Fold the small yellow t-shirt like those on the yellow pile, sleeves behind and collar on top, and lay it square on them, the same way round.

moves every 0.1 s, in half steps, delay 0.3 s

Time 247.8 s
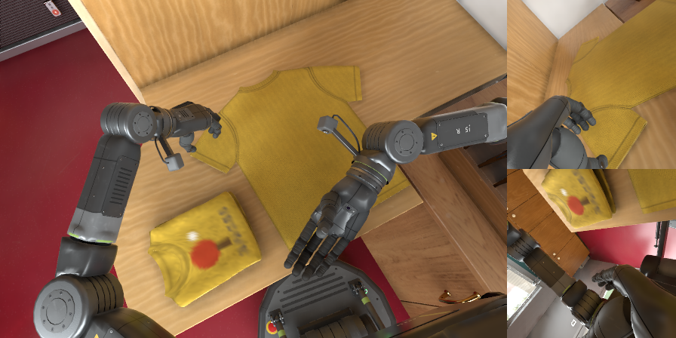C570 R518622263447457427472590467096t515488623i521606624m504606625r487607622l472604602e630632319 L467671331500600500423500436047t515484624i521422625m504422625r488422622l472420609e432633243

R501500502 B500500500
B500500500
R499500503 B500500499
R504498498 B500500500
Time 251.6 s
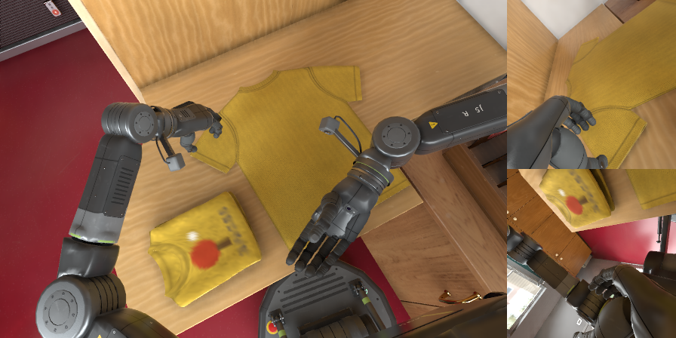C570 R517621264443455431473589464063t515507624i521585625m504586625r488586622l473591609e628602317 L467671330500600500423500436047t515484624i521422625m504422625r488422622l472420609e432633242

R484494509485512489500t500502500i500497500m500497500r500496500l500496500
R483492511482512488500t500499500i500499500m500499500l500497500
R481494512481514486500t500507499i500496500m500497500
R482494514479516485500t500503500i500499500m500499500
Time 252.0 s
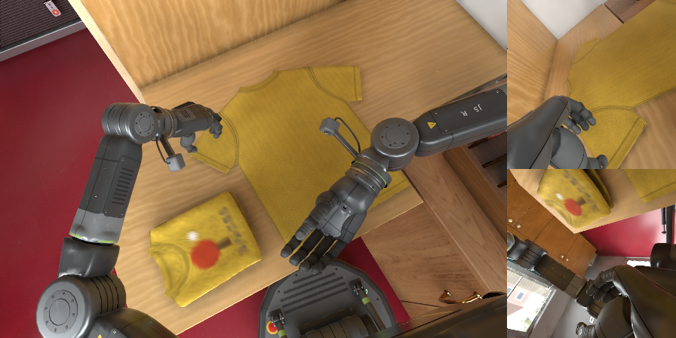C570 R514620266435454439476588458043t515517625i521576625m504575625r488577622l472579609e627601317 L467671330500600500423500436047t515484624i521422625m504422625r488422622l472420609e432633242

R480496515479518485500t500506499i500496499m500498499
R481496517478518483500t500499500i500501500m500501500
R481496517477516481500
R481498517475516482500
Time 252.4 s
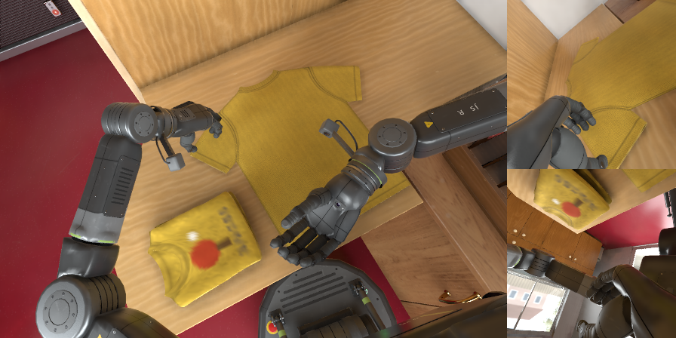C570 R510619269426453453479583449037t515521624i521573625m504573625r488574622l473576609e626601317 L467670330500600500423500436047t515484624i521422625m504422625r488422622l472420609e432633242

R481500517475516482500
R484502518475518482500
R485504517476518484500
R487506516476516484500
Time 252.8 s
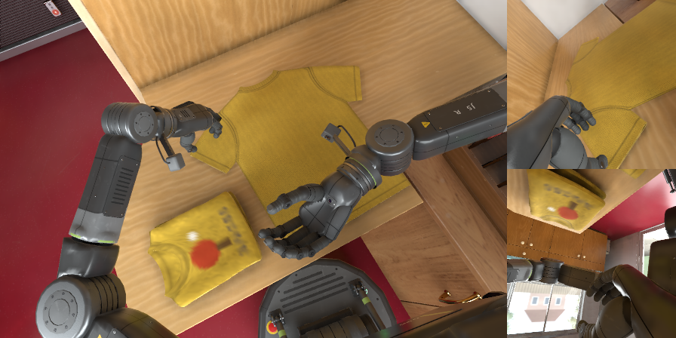C570 R505619273416456470483576438038t515521624i521573625m504574625r488574622l473576609e625601317 L467670330500600500423500436047t515484624i521422625m504422625r488422622l472420609e432633242

R487506516475516482500
R487506516475516482500
R489508515475516482500
R489510515475514482500
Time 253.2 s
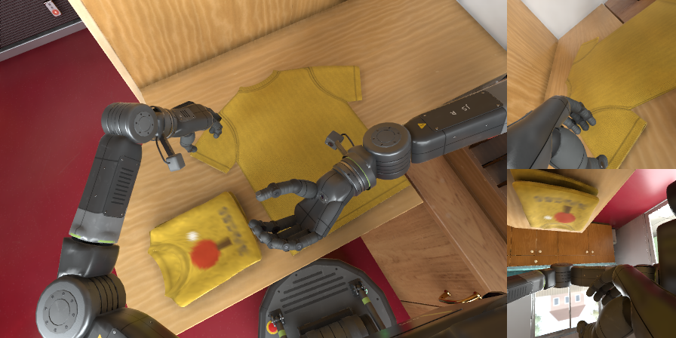C570 R501621278408462487483567427038t515520624i521574625m504574625r488574622l473576609e624603318 L467671330500600500423500436047t515484624i521422625m504422625r488422622l472420609e432633242

R491512515475514482500
R493512514477516481500
R495514513477516481500
R495514513475516482500
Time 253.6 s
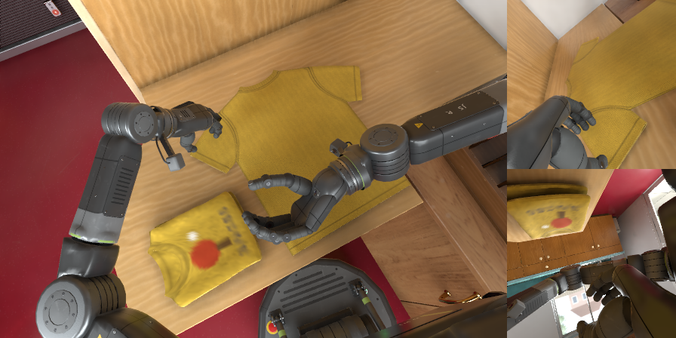C570 R498623282404473502483555419038t515520624i521574625m504574625r488574622l473576609e623603318 L467671330500600500423500436047t515484624i521422625m504422625r488422622l472420609e432633242

R494516511475514482500
R496516510474514480500
R498516510475514482500
R499518509475516482500
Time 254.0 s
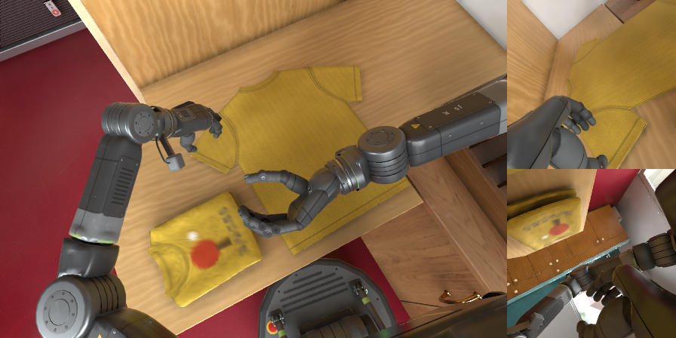C570 R497627285402487516480543412038t515520624i521574625m504574625r488574622l473576609e622603318 L467671330500600500423500436047t515484624i521422625m504422625r488422622l472420609e432633242

R501518508475516482500
R502518506477514481500
R502520504477514481500
R503520503476514480500e494506502
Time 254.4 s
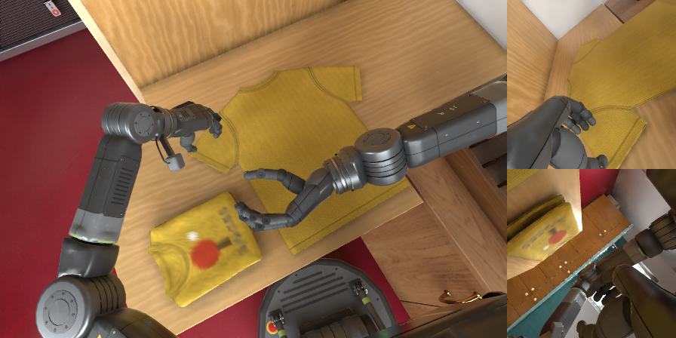C570 R496631288404503527475530408038t515520624i521574625m504574625r488574622l473576609e620603319 L467671330500600500423500436047t515484624i521422625m504422625r488422622l472420609e432633242

R503520503474516480500e494506502
R505520502475516482500e494506502
R507522501475516482500e494506502
R509522501476514480500e494508502
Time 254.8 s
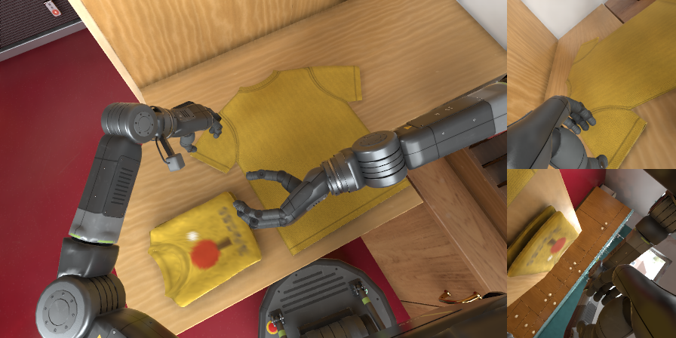C570 R496636289408521534470519407038t515520624i521574625m504574625r488574622l473576609e619604319 L467670330500600500423500436047t515484624i521422625m504422625r488422622l472420609e432633242

R508520499476514480500e492504501
R509522496477514481500e492504501
R511522495477514481500e494500500
R513522495476514480500
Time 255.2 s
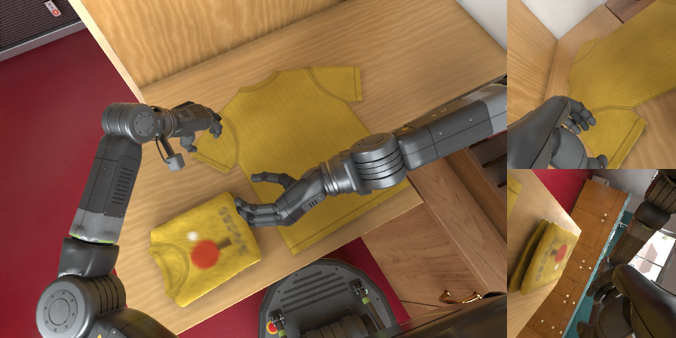C570 R497642290416538538461507408038t515520624i521574625m504574625r488574622l473576609e618606319 L467671330500600500423500436047t515484624i521422625m504422625r488422622l472420609e432633242

R513520495476516480500
R514522492478516479500
R516520491478514479500
R517520489478514479500
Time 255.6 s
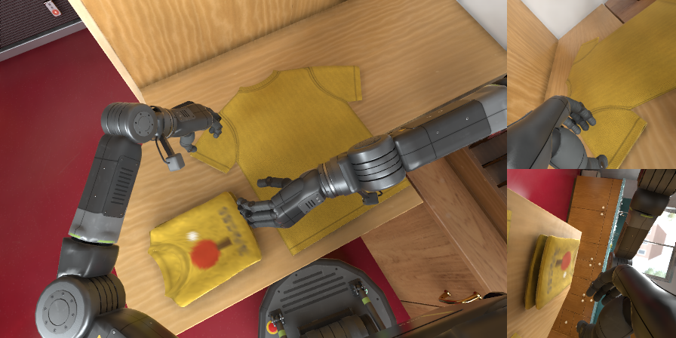C570 R499647290426555538453498412038t515520624i521574625m504574625r488574622l473576609e617606320 L467670330500600500423500436047t515484624i521422625m504422625r488422622l472420609e432633242

R517520489476516480500
R517520489478516479500
R519520488478514479500
R520518485478514479500
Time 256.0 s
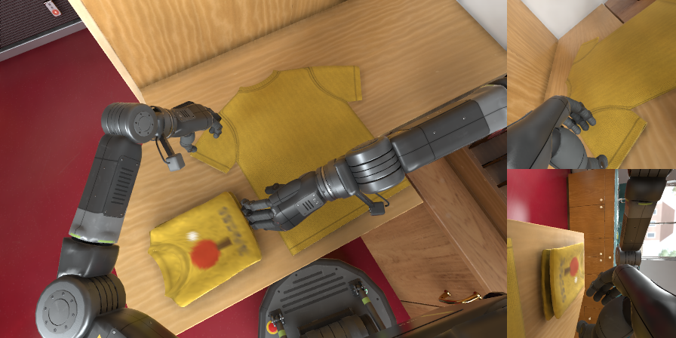C570 R503652288439571536443492418038t515520624i521574625m504574625r488574622l473576609e616605320 L467671330500600500423500436047t515484624i521422625m504422625r488422622l472420609e432633242

R522518484478514479500
R523516484480516478500
R523516484480516478500
R523514482479514476500
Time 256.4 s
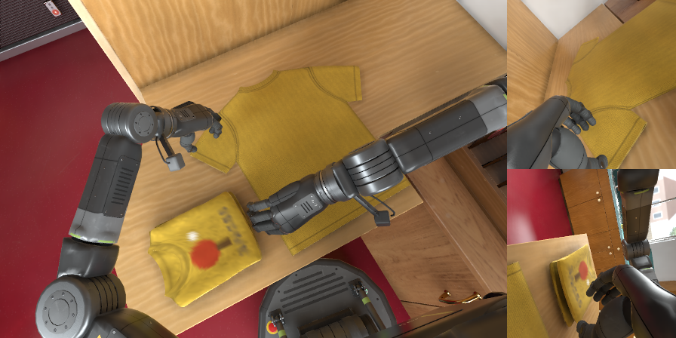C570 R506657285454584529434489426038t515520624i521574625m504574625r488574622l473576609e614605320 L467671330500600500423500436047t515484624i521422625m504422625r488422622l472420609e432633242

R525514481479514476500e490492498
R523512482482514477500e490488498
R523510482483514481500e495490498
R520508481484512483500
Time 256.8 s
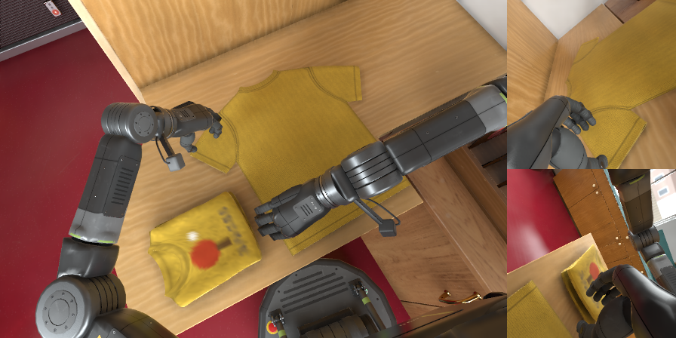C570 R511661282470593520425490435038t515520624i521574625m504574625r488574622l473576609e613604320 L467671330500600500423500436047t515484624i521422625m504422625r488422622l472420609e432633242

R521506483486510482500
R519504483489508483500
R516504487489508485500
R514502487491508489500
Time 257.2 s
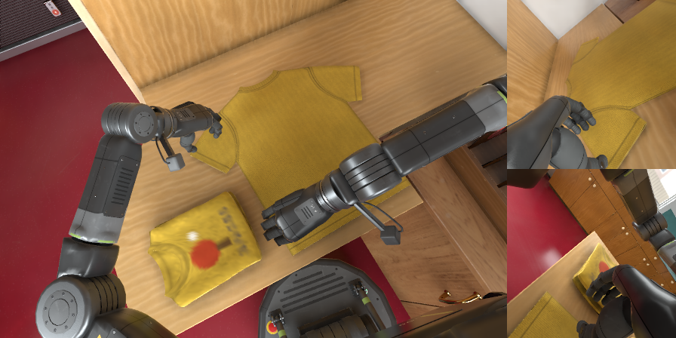C570 R516663278484598511418493443038t515520624i521574625m504574625r488574622l473576609e612602319 L467671330500600500423500436047t515484624i521422625m504422625r488422622l472420609e432633242

R513502490491506489500
R511502491494504492500
R510500492495504493500
R508500494496504495500
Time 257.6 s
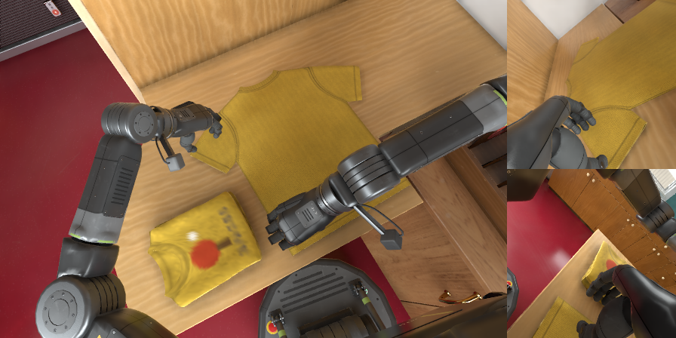C570 R519664275494600504415497448038t515520624i521574625m504574625r488574622l473576609e611602319 L467671330500600500423500436047t515484624i521422625m504422625r488422622l472420609e432633242

R507500495496502495500
hold
R503498497
hold
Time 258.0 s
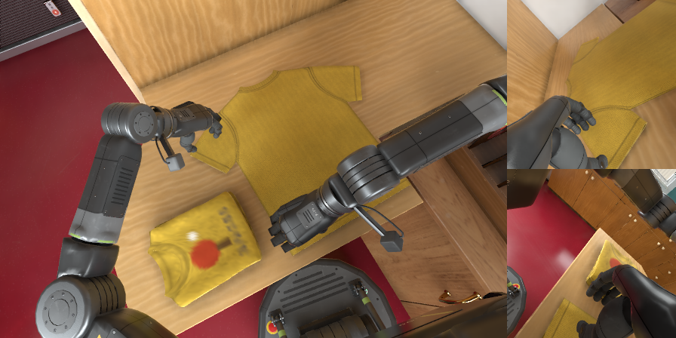C570 R521665274499600501413499450038t515520624i521574625m504574625r488574622l473576609e610602319 L467671330500600500423500436047t515484624i521422625m504422625r488422622l472420609e432633242

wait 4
R504496498
hold
hold
hold
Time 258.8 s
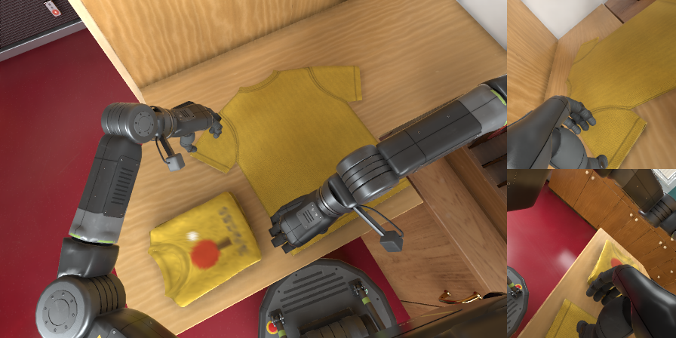C570 R521665274500600500413500450038t515520624i521574625m504574625r488574622l473576609e610602319 L467671330500600500423500436047t515484624i521422625m504422625r488422622l472420609e432633242

R504506498 L504502498
R504514498 L504506498
R504522498 L506510500
R502528499500502500500 L506512500
R503532501e494508502 L508516499
